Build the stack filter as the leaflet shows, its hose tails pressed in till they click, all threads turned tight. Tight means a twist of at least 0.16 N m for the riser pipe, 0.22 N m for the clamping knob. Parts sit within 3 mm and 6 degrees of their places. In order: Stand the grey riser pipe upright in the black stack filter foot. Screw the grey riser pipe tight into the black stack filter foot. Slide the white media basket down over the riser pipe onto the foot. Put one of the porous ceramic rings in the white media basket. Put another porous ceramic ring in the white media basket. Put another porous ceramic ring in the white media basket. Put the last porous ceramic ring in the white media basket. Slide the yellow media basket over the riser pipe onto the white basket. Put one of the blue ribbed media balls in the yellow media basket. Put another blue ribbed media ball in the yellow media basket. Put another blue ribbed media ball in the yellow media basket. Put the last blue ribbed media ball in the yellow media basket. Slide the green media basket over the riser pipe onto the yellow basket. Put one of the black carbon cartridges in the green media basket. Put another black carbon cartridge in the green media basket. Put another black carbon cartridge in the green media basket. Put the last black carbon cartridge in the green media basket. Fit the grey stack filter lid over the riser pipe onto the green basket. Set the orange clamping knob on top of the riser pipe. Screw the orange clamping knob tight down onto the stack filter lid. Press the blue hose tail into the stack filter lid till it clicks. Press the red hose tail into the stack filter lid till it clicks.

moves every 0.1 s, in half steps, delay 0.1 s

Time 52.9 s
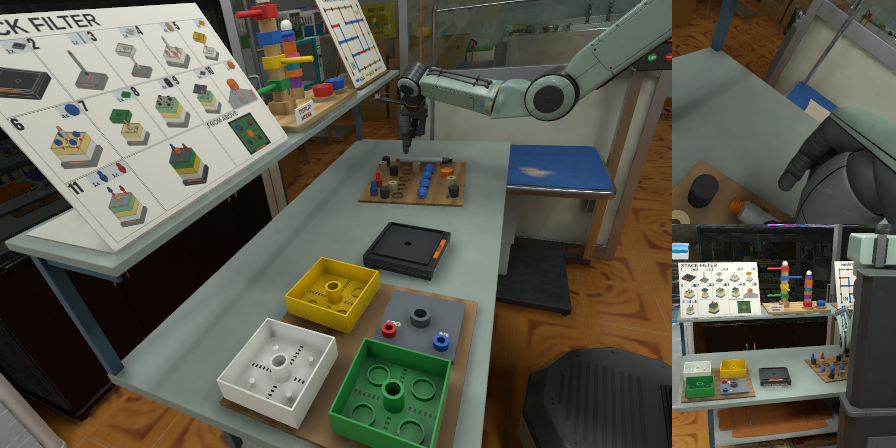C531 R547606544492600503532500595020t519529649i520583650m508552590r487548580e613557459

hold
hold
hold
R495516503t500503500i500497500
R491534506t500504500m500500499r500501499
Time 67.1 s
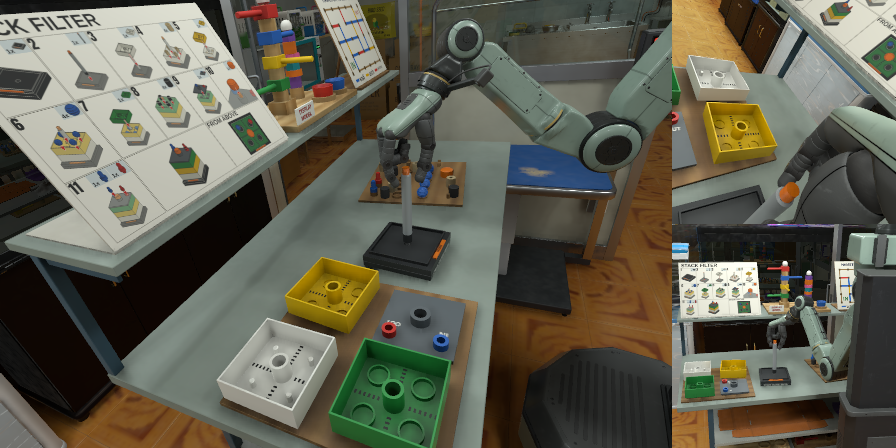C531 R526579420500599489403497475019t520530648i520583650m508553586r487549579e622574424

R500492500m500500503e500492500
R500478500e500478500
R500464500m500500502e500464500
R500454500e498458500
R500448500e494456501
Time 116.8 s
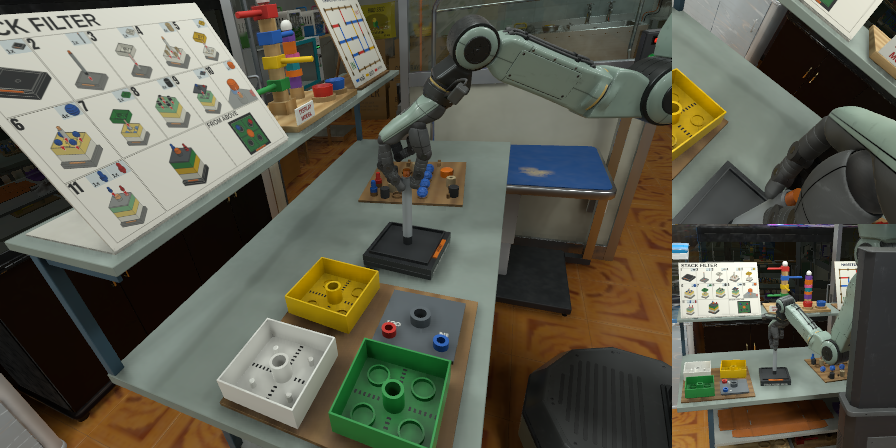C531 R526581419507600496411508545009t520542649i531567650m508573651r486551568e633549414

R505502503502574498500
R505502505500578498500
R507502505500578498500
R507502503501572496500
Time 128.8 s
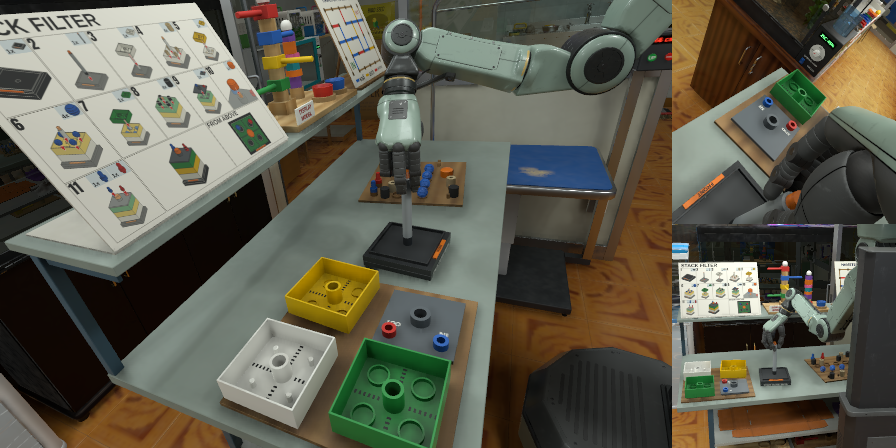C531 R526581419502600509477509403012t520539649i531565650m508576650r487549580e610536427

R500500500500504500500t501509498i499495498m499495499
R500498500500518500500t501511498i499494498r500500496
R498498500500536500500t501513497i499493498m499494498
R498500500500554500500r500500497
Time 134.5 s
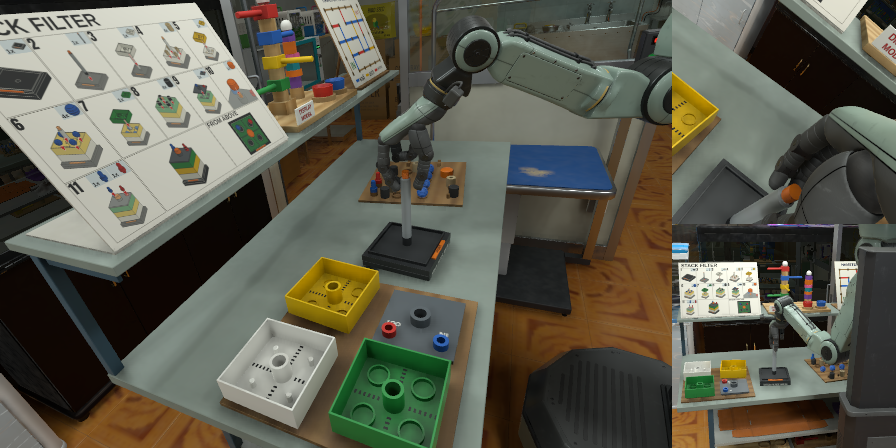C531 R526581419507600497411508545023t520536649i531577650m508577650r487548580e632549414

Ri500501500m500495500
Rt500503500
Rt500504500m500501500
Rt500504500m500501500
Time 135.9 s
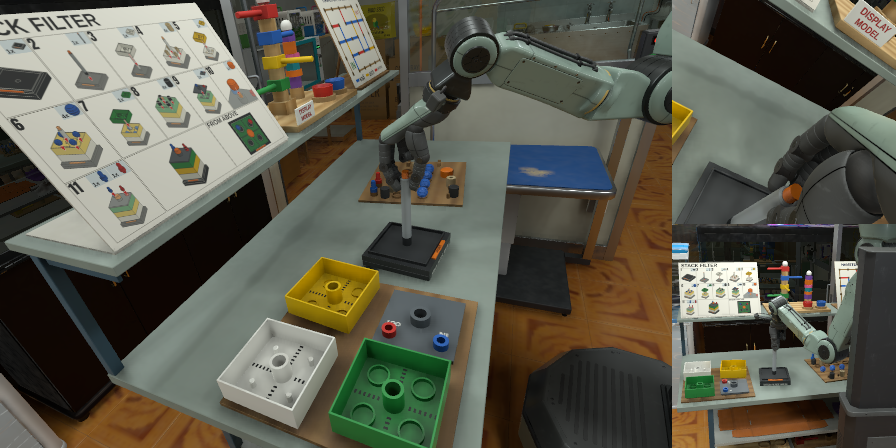C531 R526581419505600494427508568010t517544648i530574650m508572650r487548573e630548411

R500504502500538498500t506516495i499494498m500491496r500501497
R502504502502534498500t507518494i499493498m500490496r500501497
R500504502502530500500t508518494
R500504502500530500500i498493497r500502498
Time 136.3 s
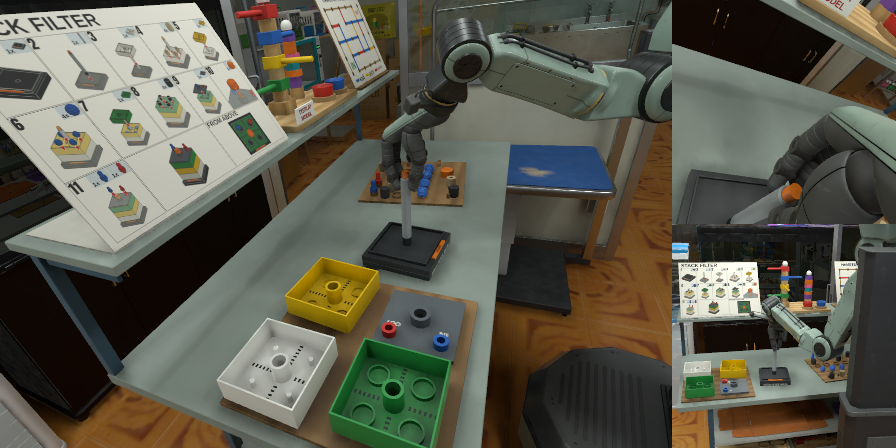C531 R526581419504600493448508585009t516544648i531573650m508571649r487550569e625546409

R500504502500530498500
R500504502500530498500
R500504502500532498500t511517494
R500504502500530500500
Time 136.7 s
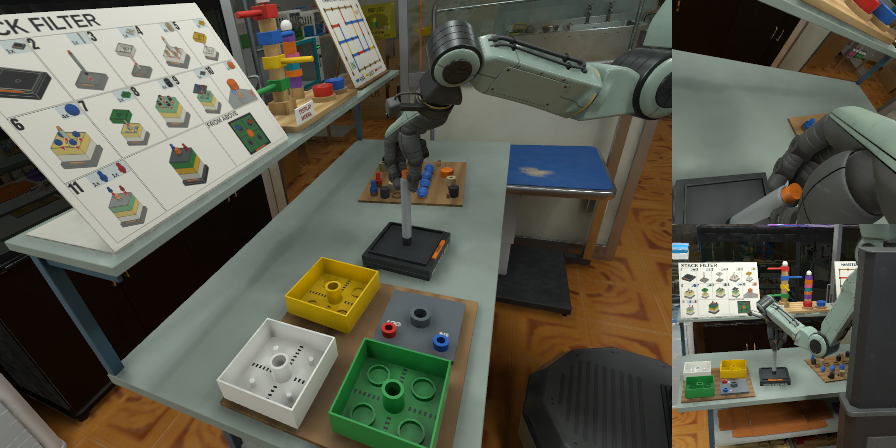C531 R526582419502600493469508595008t515544647i531574649m508569649r487552567e621544407

R498504502500518500500t512517494i498492497m499495497
hold
hold
hold
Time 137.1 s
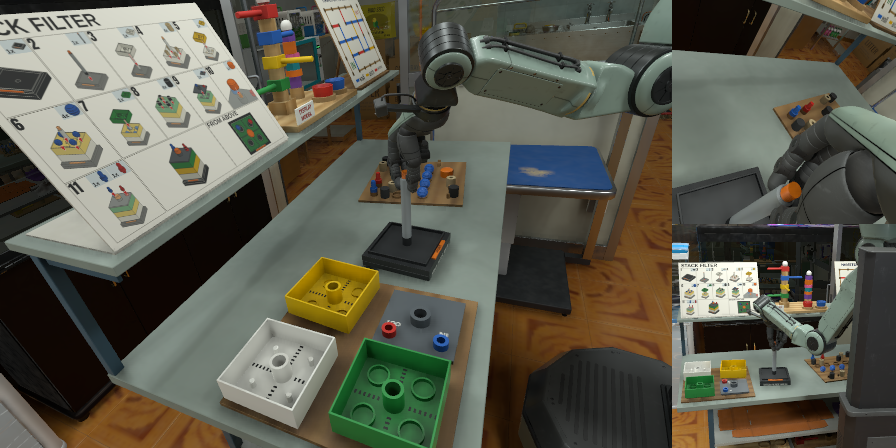C531 R526582418501600492482508598006t515546647i531574649m507567647r487552567e618542407

R498500502t514516494i498490497m500497499
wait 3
Rt509510497i498494498m500499499
Rt501502500i500499500m500501500
Rt500499500i500501500
Rm500501500
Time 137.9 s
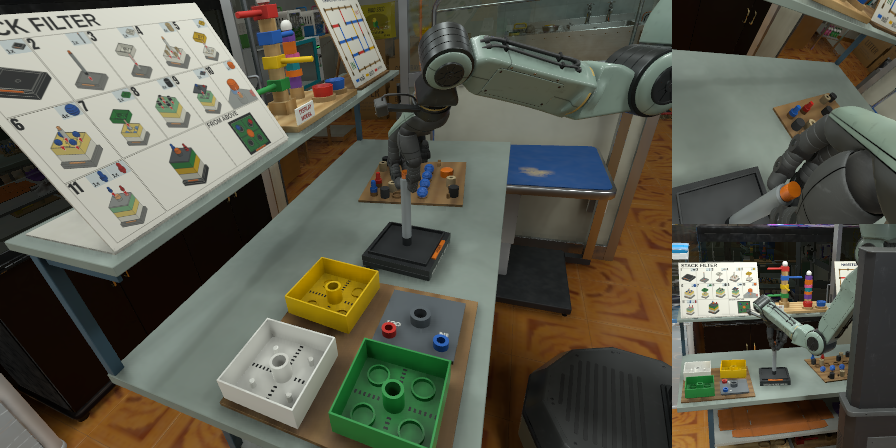C531 R526582418501600493482507598007t515545647i532575649m507567647r487552567e618542407

Rt501500500i500501500m500502500
Rt501500500i500501500
Rt501497500i500504500m500505501
Rt504492500i499506500m500508501r500498505
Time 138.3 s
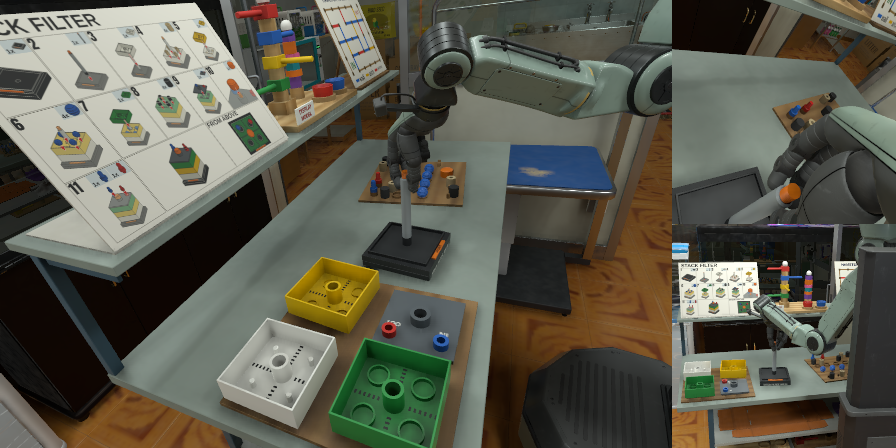C531 R526582419501600492482508598011t514543647i532576649m507569647r487552567e618542407

Rt506489501m500508502r500497507
Rt505492501i499502500m501506501r500498509
Rt502497501i500499501m501503501r500499507
Ri500498501m500502501r500500505
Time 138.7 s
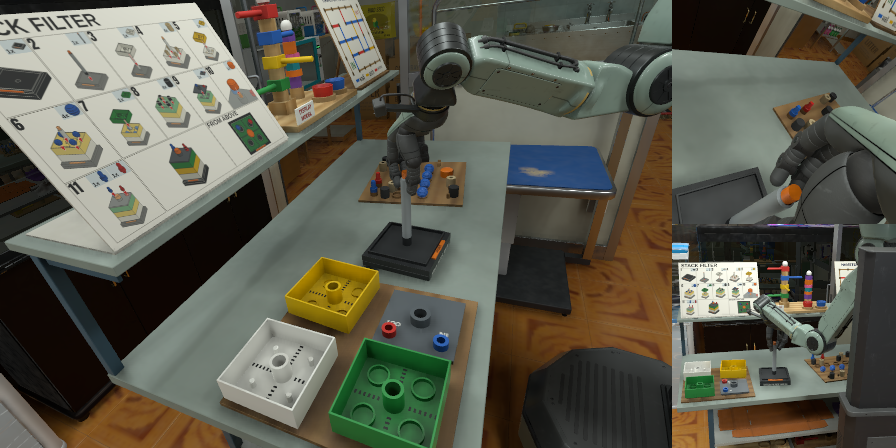C531 R526582419501600492482508598028t520533648i531581649m508578649r487549575e618542407

hold
Rm500501500
Rr500500501
R500500500500492500500
R498498500500474500500
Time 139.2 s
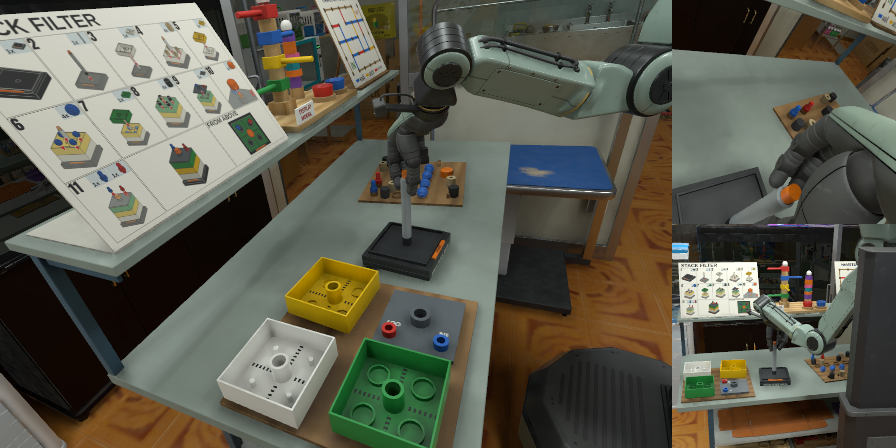C531 R526582419501600492482508598027t520533648i531580650m508579650r487549579e618542407

R498496500500456500500
R500496500500440500500
R500500500500430500500
R500500500500428500500
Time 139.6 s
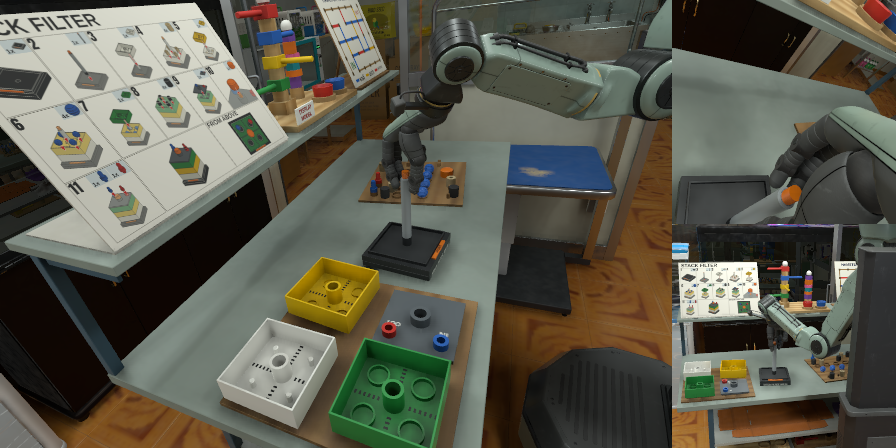C531 R526581419504600493453508588027t520533648i531580650m508579650r487549580e624545409

R500500500500432500500t500502500i500496500m500498500
R500500498500442500500t500501500i500498500m500499500
R500500498498460502500t500506499i499496499m500497499r500500498
R500500500498480502500t500501500i500497500m500499500r500499500
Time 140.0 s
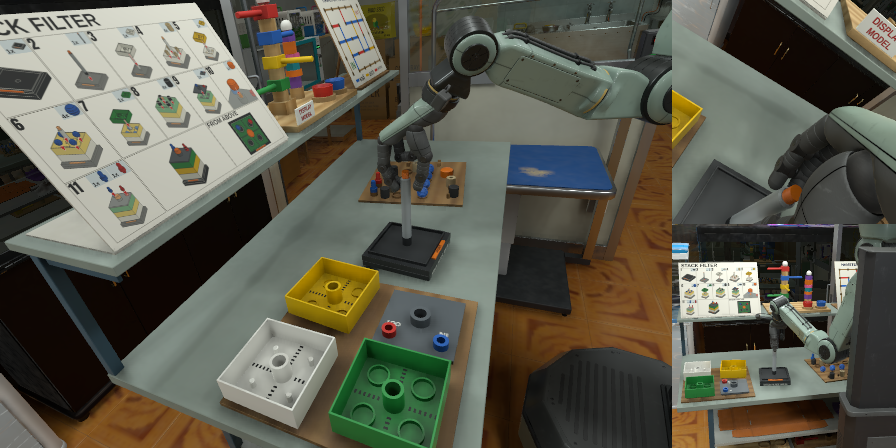C531 R525581419508600497414508551024t520534648i531577650m508578649r487549580e632549413

Rt500503500i500495500m500496500
Rt500502501r500500501
Ri500494500m500496501
Rt500504500i500500499m500496500
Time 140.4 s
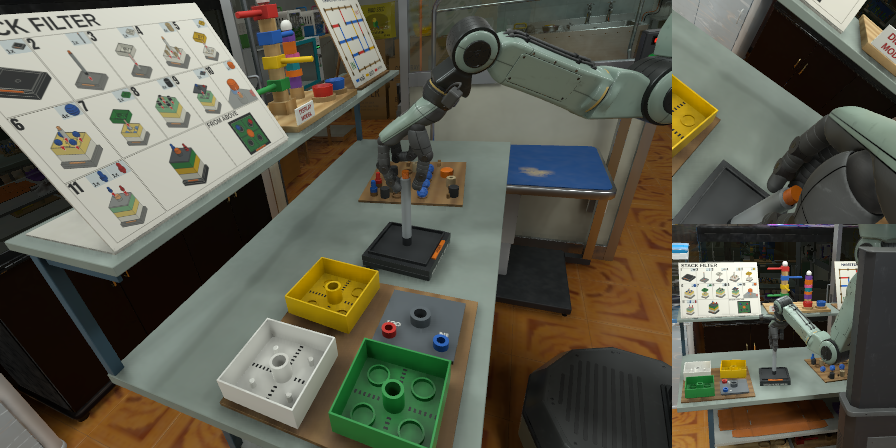C531 R526581419507600496412508546018t520537648i531573650m508575649r487548579e632549413

Rt500505500i500501500m500501500
Rt499505500m500501500
Rt500502499i499498499m500498499
Rt500508497i499493498m500492498r500500498
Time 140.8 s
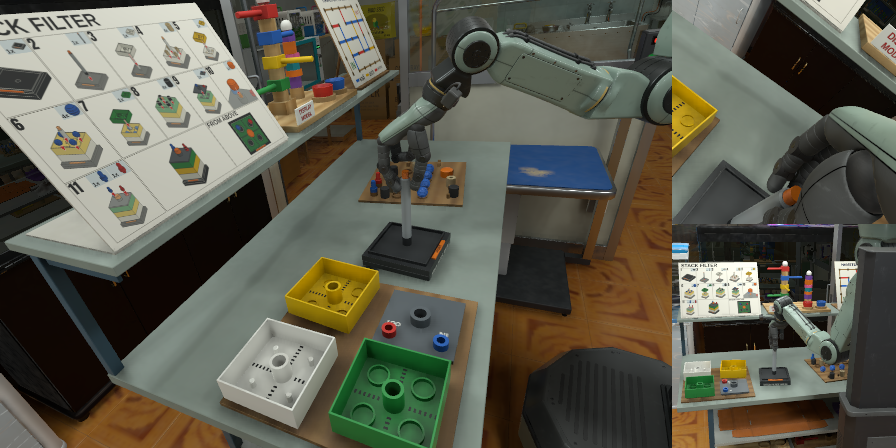C531 R526581419507600496412508546014t520541649i531574650m508575650r487548580e632549413

Rt501512495i498491497m499490496r500500496
Rt501512496i499492498m499492497
R502500500500506500500r500500496
R502500502500522500500r500500497
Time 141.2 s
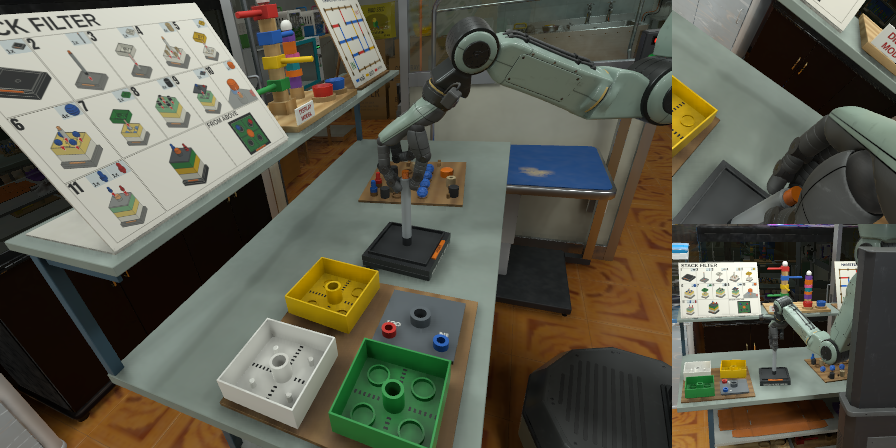C531 R525581419507600496412508546011t520542648i531571649m508572649r487548576e632549413

R500502502500534498500t502513496m500493497r500500497
R500504500500540498500t502515495i498492497m500492497r500501497
R502504502500540500500t503512496i498494498m500493497r500501497
R502504502500540500500t504514496m500492497r500501497
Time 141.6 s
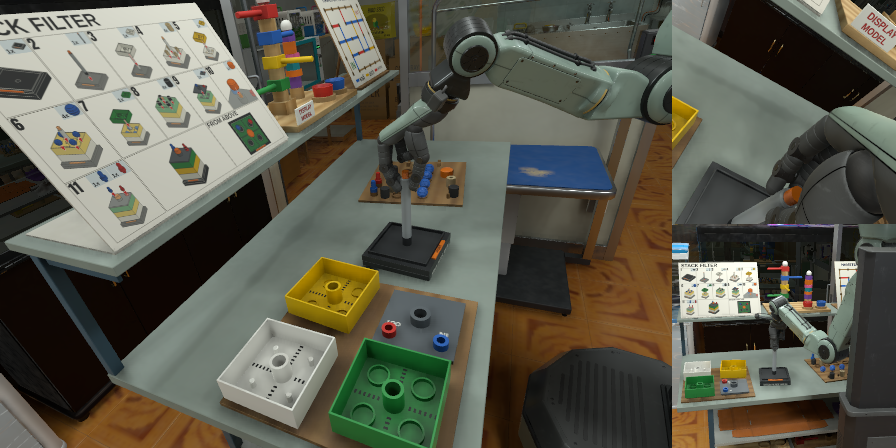C531 R525581419506600495424508565010t518542648i531570649m508572649r487549572e630548412

R502504502500538498500t505516495i498494498m500490496r500501497
R502504502500536498500t507518494i498493497
R503504504500532498500m499488495r500501498
R505504503500530498500t510518494i499494498r500502499
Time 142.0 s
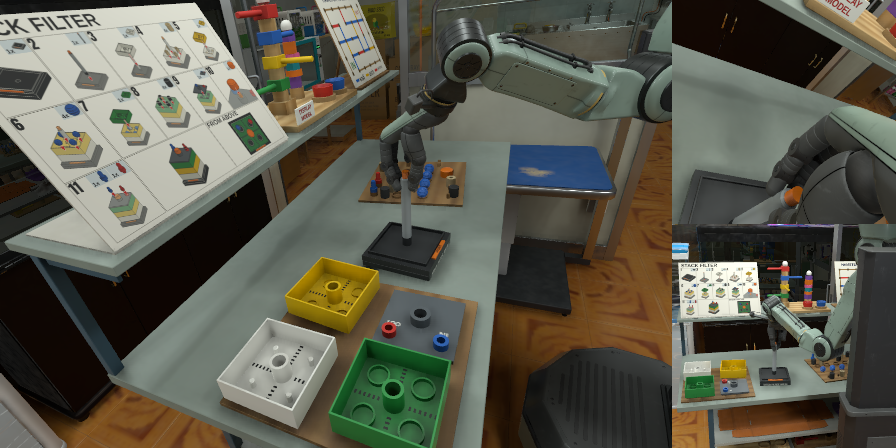C531 R525581418504600493445508583009t515542647i531569649m509573650r487550569e626546409

R505504503500532498500
R505504503500532498500
R505504503500532498500t513518494
R505504503500532498500
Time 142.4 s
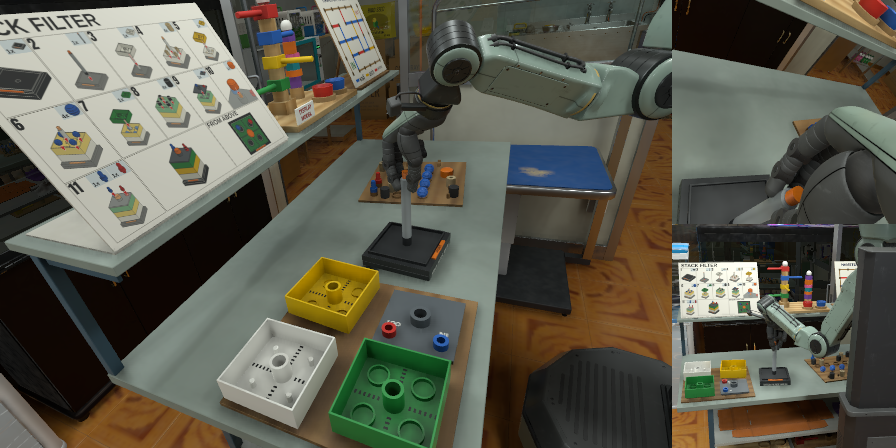C531 R525582418502600492468508594008t513543647i532567649m508573650r487552568e620543407

R505504503500526498500
R505504503500516498500t515518495m499487495
hold
Rt516518494
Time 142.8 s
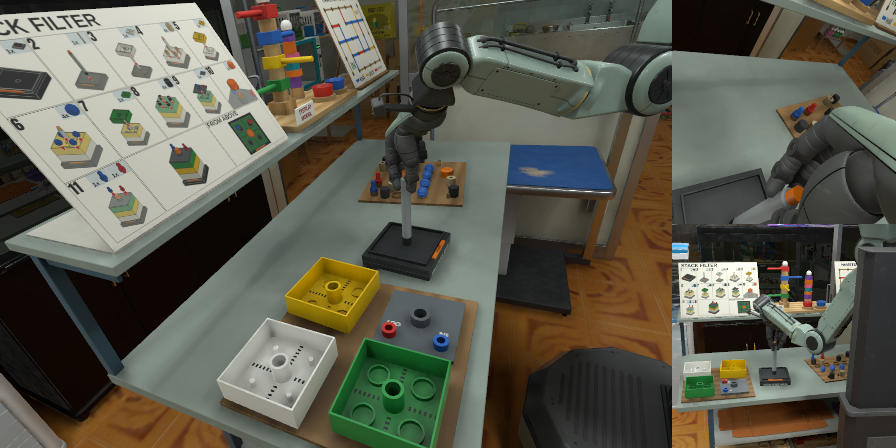C531 R525582418501600492481508598008t513543647i532567649m508573650r487552568e618542407

hold
hold
R500500502500500500500
hold
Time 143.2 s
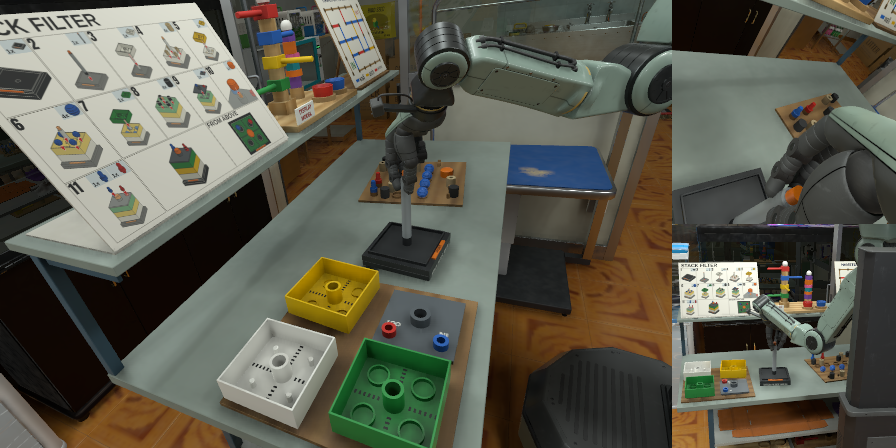C531 R525581418501600492482508598008t518543648i532567649m508574650r487552568e617541407

hold
hold
R500500500500500500500
hold
Rt512518494i497495498m500486494
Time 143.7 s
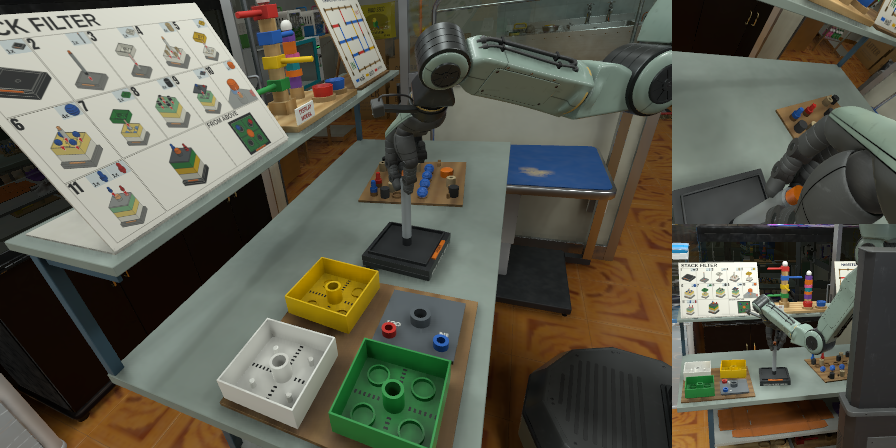C531 R525581418501600493481507598008t519543648i532567649m507574650r487552568e617541406

hold
R500500500500500500500t503515495
Rt497511496m500488495
Rt494509496
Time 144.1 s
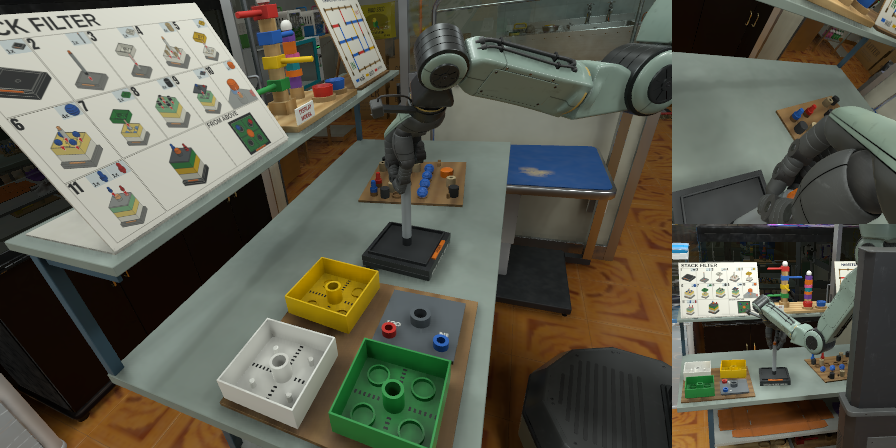C531 R524582418501600493481507598002t530548647i530566648m508573650r487552568e617541406

hold
Rt494508497i499497499m500490496
Rt497504499i500499499m500495498
Rt501500500i500501500m500501500
hold
Rt500499500i500501500
Ri500501500m500500499
Rt499497500i500502500m500501500
Rt498492501i500507501m500505500r500499502
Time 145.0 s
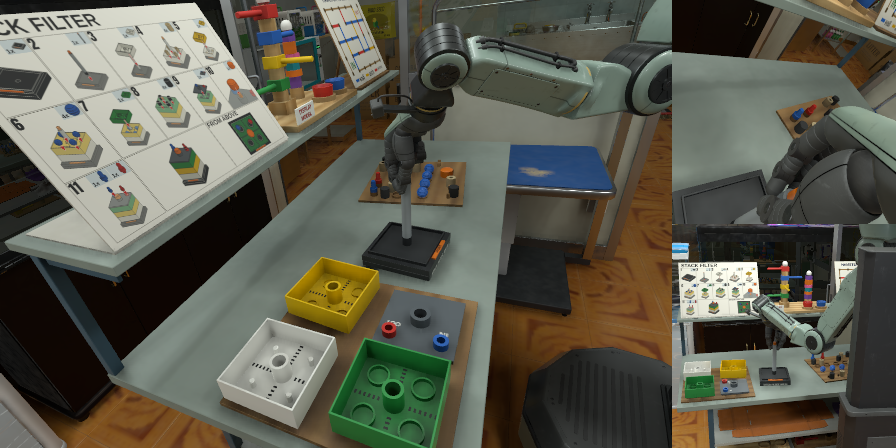C531 R524582418501600493481507598005t531547647i531568648m507575650r487552568e617541406

Rt494490502i500511501m501506500r500498506
Rt492490502i499511501r500499506
Rt492493501i500506501m501501500r500499507
Ri500501500m500498500r500499506
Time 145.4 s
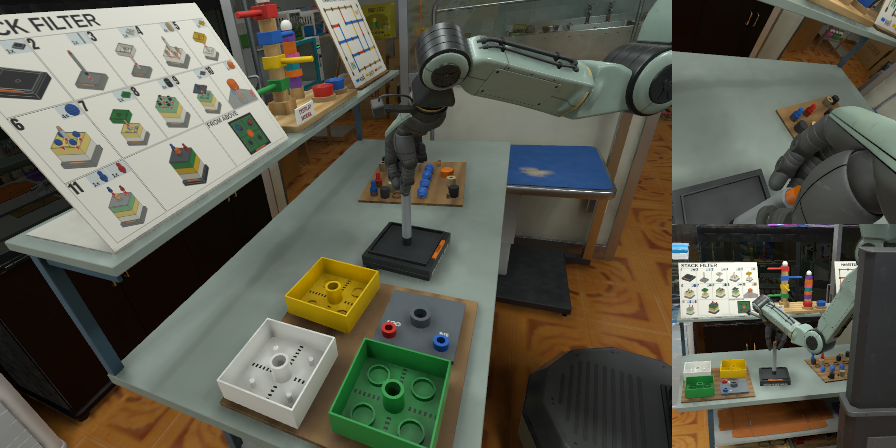C531 R525582418501600493481507598023t525538648i530578649m508581650r487550573e617541406

Rt497498500r500498505
Ri500499500
Rt499499500
hold
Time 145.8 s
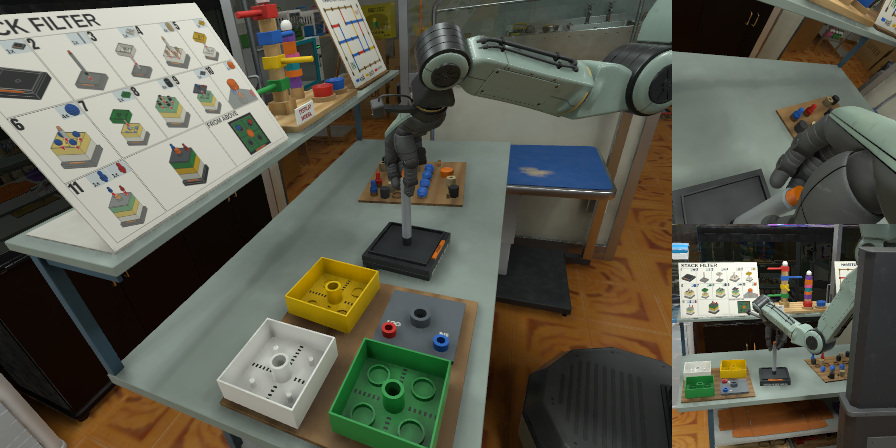C531 R525582418501600493481507598027t520533649i530580650m508579650r487548579e617541406

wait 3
R500500502500502498500
R500498502498504498500
hold
hold
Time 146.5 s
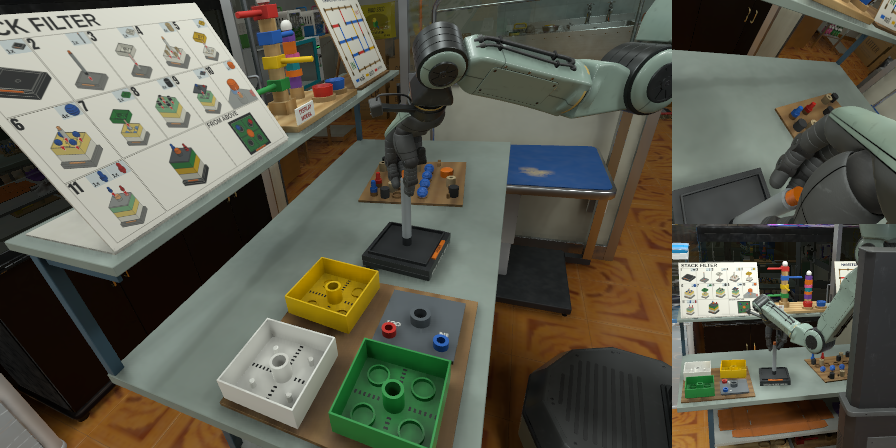C531 R525581418501600492482508598027t520533649i530579650m508579650r487548579e617541406

R505500503502476500500
R507498505502448500500
R505498503500432500500
R502498500498426500500
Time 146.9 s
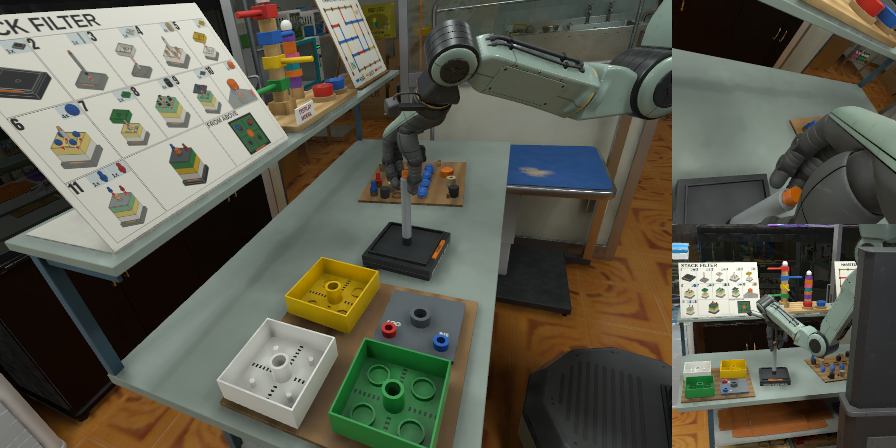C531 R525581419505600493452508587027t520533649i530579650m508579650r487548579e624545409

R500500500500428502500t500504500i500497500m500497500
R500500500500436502500t500503500i500499500m500499500
R500500498500458500500t500508498i500496499m500496499r500500498
R500500498498482500500t500501500i500498500m500498500r500500501
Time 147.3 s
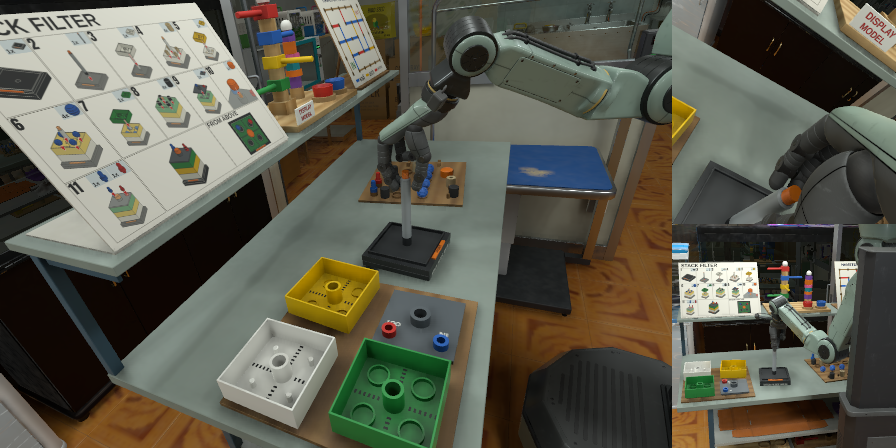C531 R526581419507600496420508559023t520536649i530578650m508577650r487548579e630548412

R500500500t500503500i500496500m500496500r500500501
Rm500496501
Rt500503500i500496500m500495500
Rt500503500i500496500m500495500
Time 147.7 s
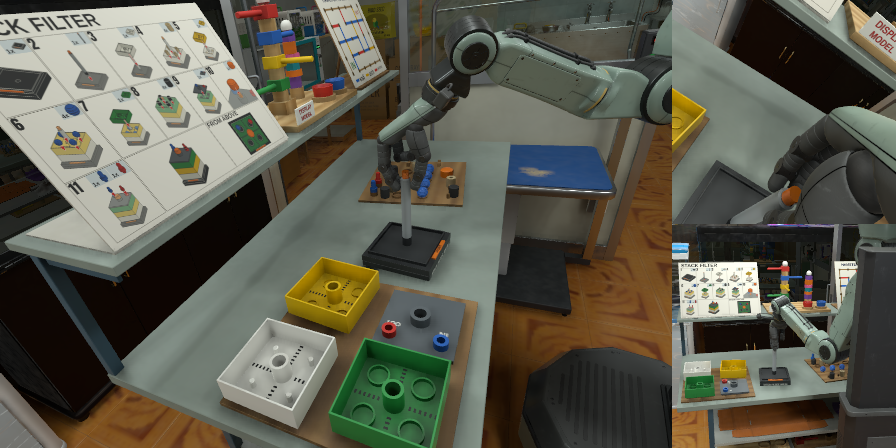C531 R525581419507600495417508555015t520539648i530574650m508573650r487548580e631548413

Rt500503500i500501500m500499499
Rt500505498i500498499m500497498r500500499
Rt501512496i499494498m500494497r500500496
Rt501515495i499491497m500491496
R500500500500510500500t501511497i499493498m499493497r500500496
R500502500500524500500r500500497
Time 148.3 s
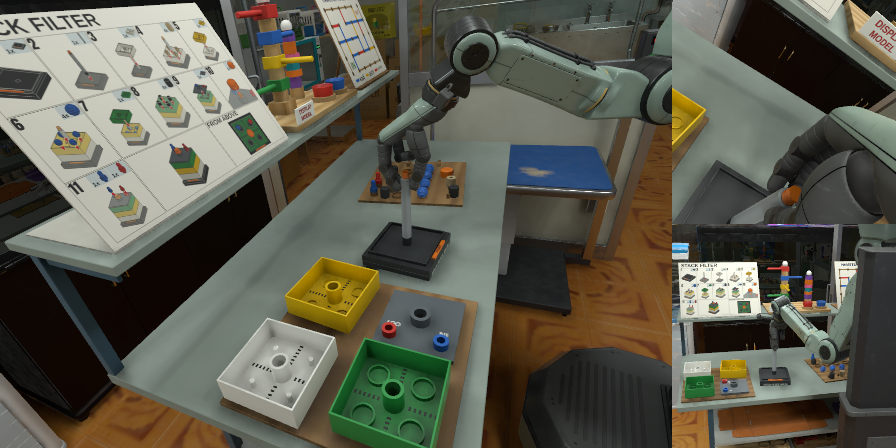C531 R525581419507600495417508556011t520542648i531573650m508571650r487548577e631548413

R500504500500532500500r500500497
R502504500500534500500t502512497m500493498r500500497
R500504500502536500500t503514496i498494498m500492497r500501497
R500504502502536500500t504515495i498493498m500491497r500501497
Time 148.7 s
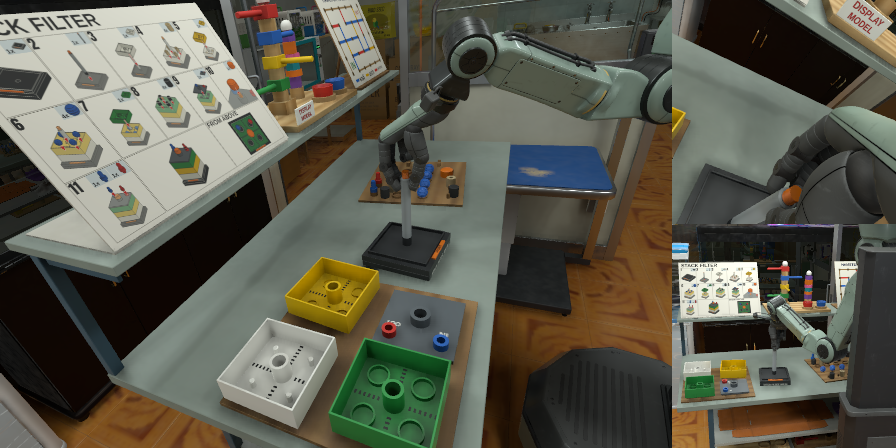C531 R525581419505600494431508572010t518542648i531572649m507571649r487549573e629547411

R500506502500536498500t506517494i498492497m500490496r500501497
R502506502500536498500r500501497
R502506502500536498500
R502504502500536498500t509517494i498494498m499489495r500502499
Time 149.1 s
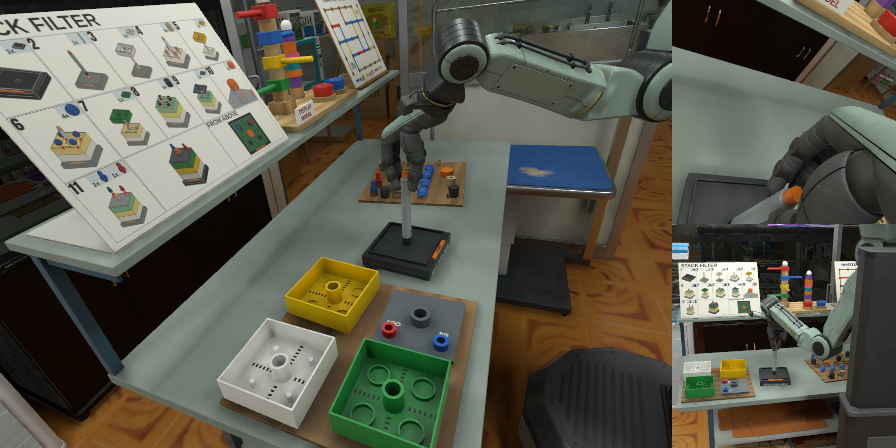C531 R525581419503600493452508588009t515542647i531570649m508572650r487550569e624545409

R503504504500536500500
R505504503500536500500t512517495m499488495r500501499
R502504502500528498500
hold
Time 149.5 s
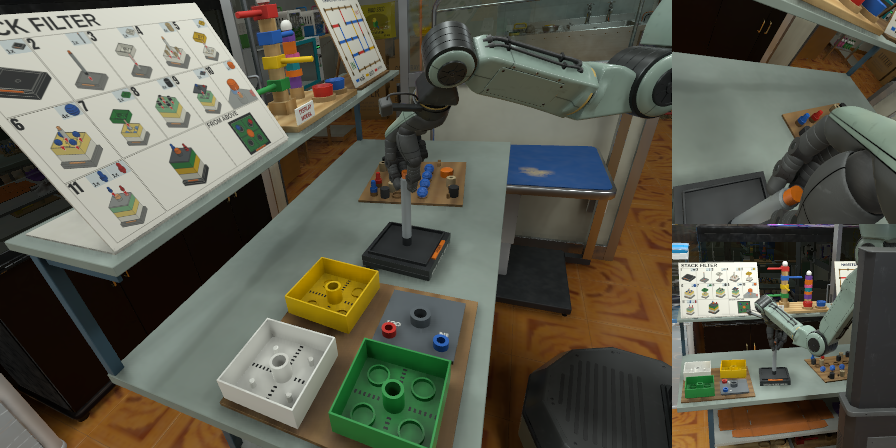C531 R525581419501600493476507597009t514543647i531570649m508571650r487552568e619543407

Rt514517495
hold
Rt516517495
hold
R500500500500500500500
hold
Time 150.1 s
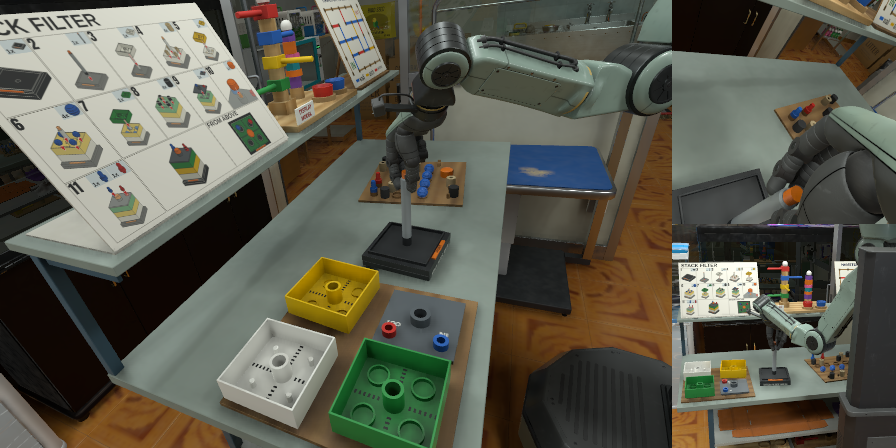C531 R525581419501600493481507598008t513543647i531570649m508571650r487552567e618542407

hold
Rt516517494i498493497
hold
Rt509509498i499496499m500494498
Rt501501500i500499500m500499500
Rt500499500i500501500m500501500
hold
Rt501499500i499501500m500501500
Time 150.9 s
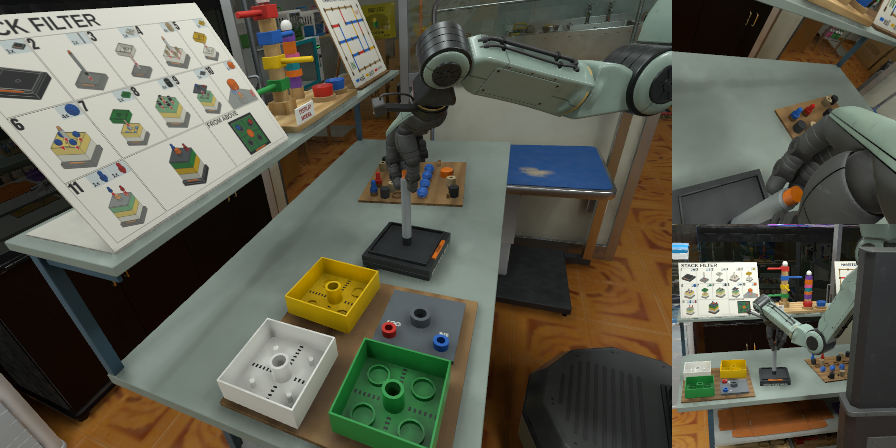C531 R525581419501600493481507598011t512542647i531571649m508572650r487552567e618542407

Ri500501500m500501500
Rt501496500i500505500m500505500
Rt505492501i500508501m500508500r500498505
Rt506492501i499508501r500498506
Rt505496501i500503501m500503500r500500508
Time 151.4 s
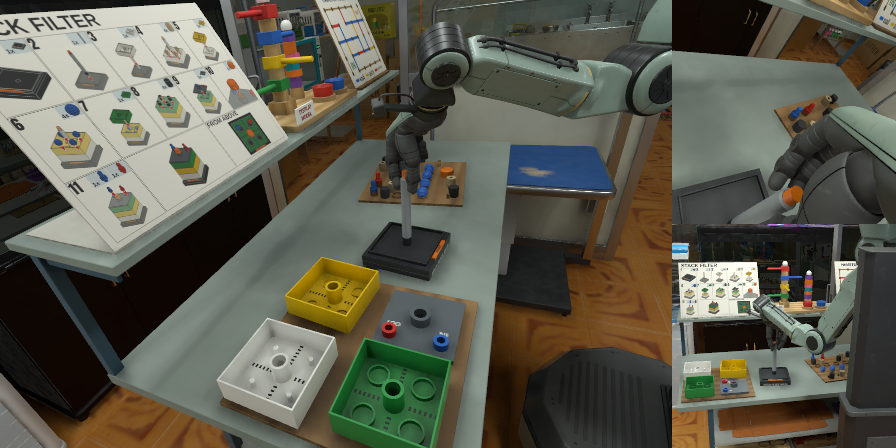C531 R525581419501600493481507598026t517534648i531579650m508580650r487550571e618542407

Rr500499507
Rm500499500r500499506
hold
Rr500499502
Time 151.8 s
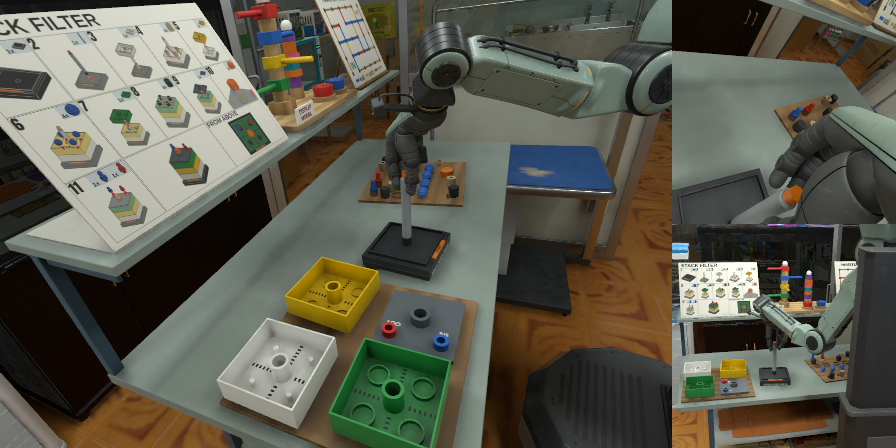C531 R525581419501600493481507598027t519533648i531579650m508580650r487549578e618542407

hold
R500494502t501500500
R502480502498502500500
R502460500
R499440496500496500500
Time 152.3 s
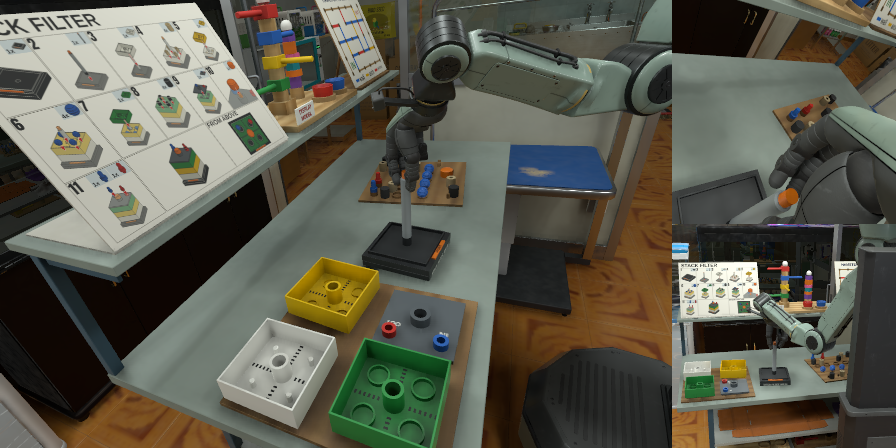C531 R525578419501600492482508598027t519533648i531579650m508579650r487548580e617541407

R492432489502490500500
R486438482504486499500
R483454475504480499500
R477470470504474499500
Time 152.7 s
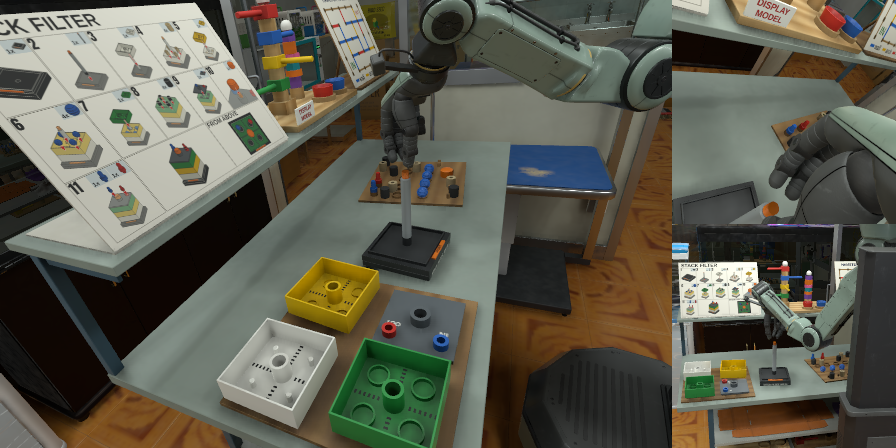C531 R523565416501600494474506596027t520533648i531579650m508579650r487548580e614539405

R475484466504470501500
R474494464505468503500
R474498464505468503500
R475500466503468504500
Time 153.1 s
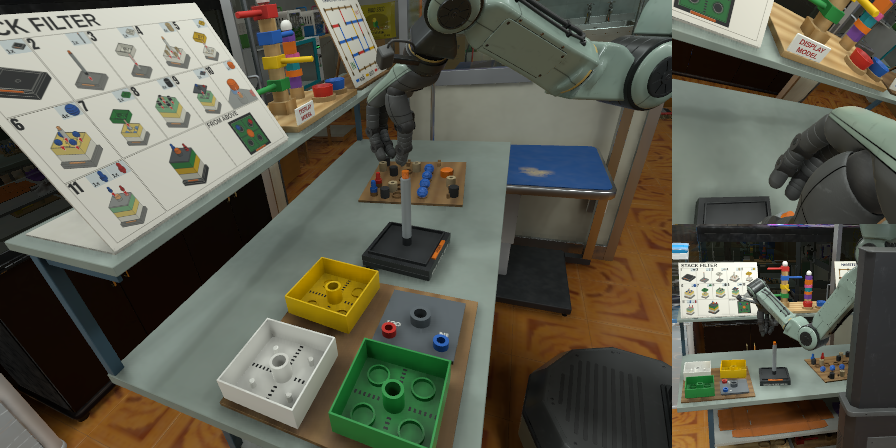C531 R518562409502600498452503588027t520533648i531579650m508579650r487548580e612538403

R477500468503472504500
R482500471503476504500
R485500479500480502500
R491500488500488502500
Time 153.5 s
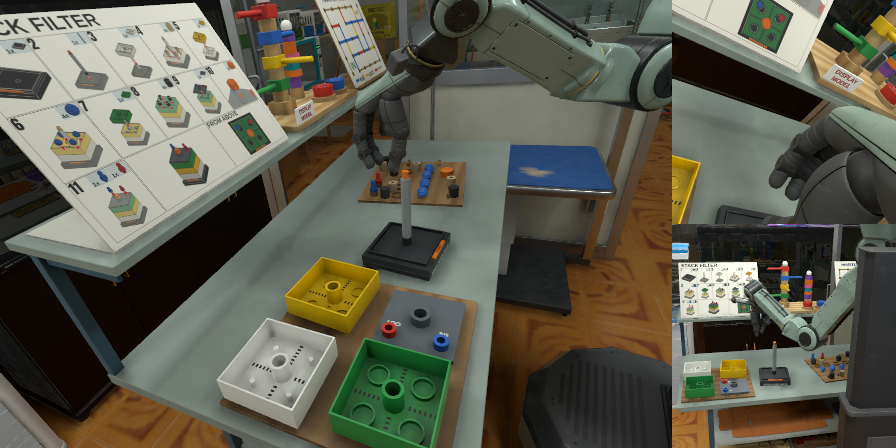C531 R513562402500600500436500576027t520533648i531579650m508579650r487548580e613538401

R495500495500494502500
R498500498
hold
hold
hold
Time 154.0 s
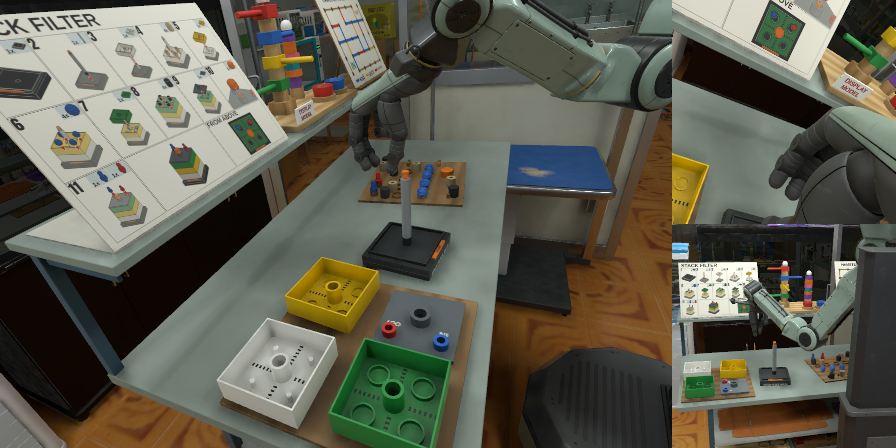C531 R512562401500600500432499574027t520533648i531579650m508579650r487548580e613538401

Rt500498501i500503500
Rt499482503i500522500m500511501r500500505
Rt499457499i499549492m500535498r498508528
Rt499439486i499564480m499559487r496548553
Rt501441475i496553476m497558480r495592542
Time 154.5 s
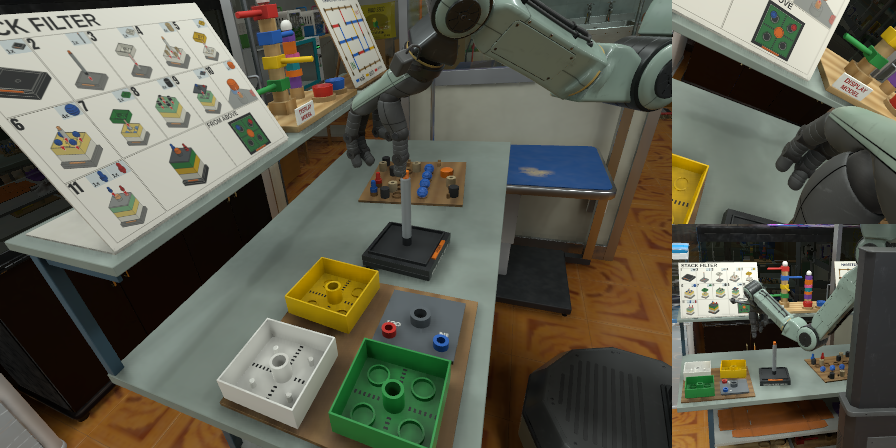C531 R512562401500600500432499574084t519505650i531614648m508602650r485550598e613538401

Rt500464479r499593515
Rt501485488
Rt500496495m500509493
Rr501511494
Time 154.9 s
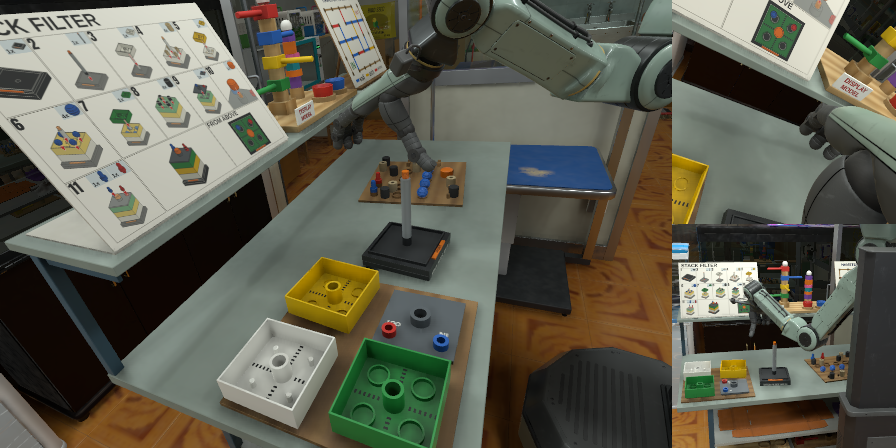C531 R512562401500600500432499574115t519457628i527655626m505650631r484648627e613538401

R496498493498498500500t500503501i500497503m500497504r500501502
R485496479496496503500t500507506i500493507m500491509r500495506
R469494459495492507500t500510509i500490509m500488511r500489510
R453490438492488510500t500511509i500489509m500489509r500489509
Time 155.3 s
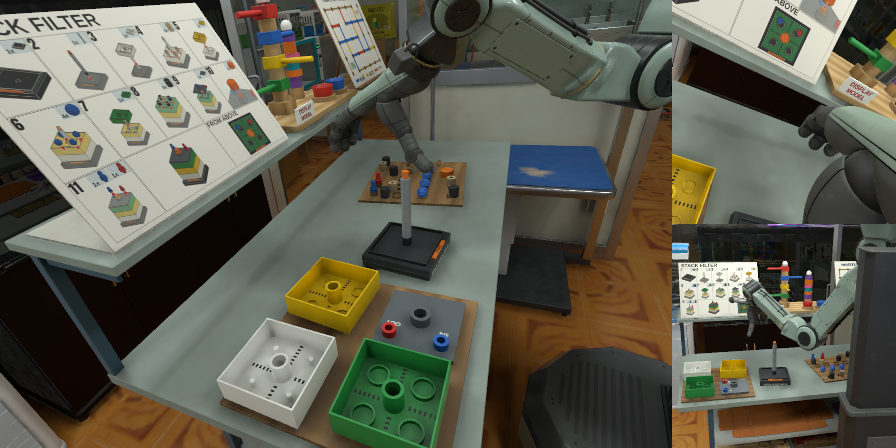C531 R509561398498600499431500572115t519461630i527651631m505648635r484649629e612537400

R441488424488486511500t500512508i500489509m500495504r500495504
R439488421486484513500t500509506i500496504m500495504r500495504
R439488421484484513500i500496503m500497502r500496503
R438488419484484511500t500498500i500499500m500499500
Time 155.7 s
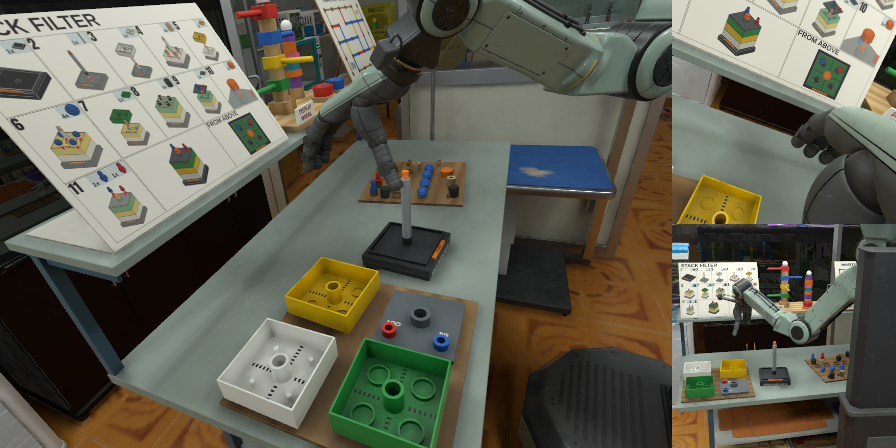C531 R496559381491599490423499564115t519474640i527640640m505639642r484641637e606532396

R438488419484484511500t500497498i500495502m500497500
R436488419484484513500t500493496i500498502m500499501
R436488419484484511500t500499498
R436486419484484511500t500504502
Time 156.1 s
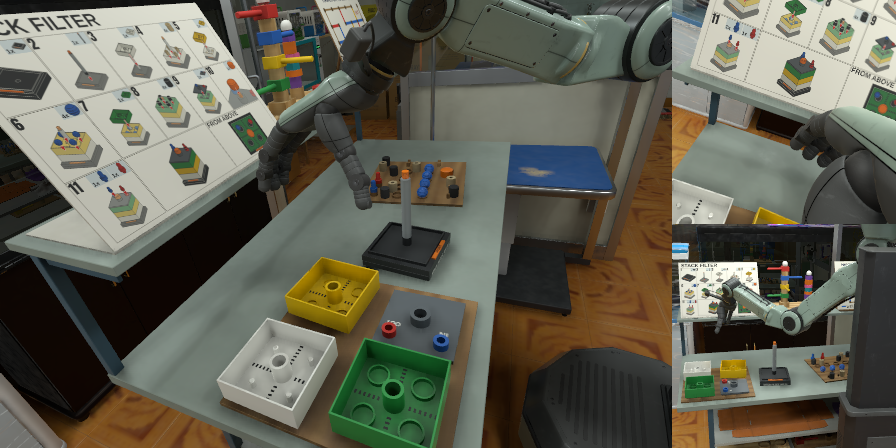C531 R482556363485596477416500554115t519470638i527637642m505637643r484638639e599524391

R440486425484484511500t500508503i500498500m500499500
R447490433484486510500t500501500i500499500m499500500
R458492447487490507500t500501501
R473494467491494506500t502499500i500501500m500501500
